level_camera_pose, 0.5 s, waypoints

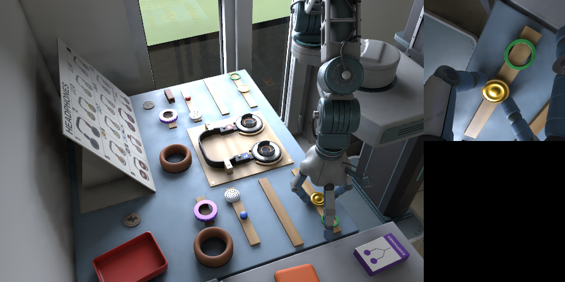R 219 755 563, 0 100 0, -100 0 0, 35, tips 0 -27 157, 109 0 149, 0 27 157, -109 0 149. Camera 768, -4 70 71, 100 5 0
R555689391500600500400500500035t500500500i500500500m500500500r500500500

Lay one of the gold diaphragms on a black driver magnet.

R551676396500600500400500500021t500506498i490500506m500490496r511500506
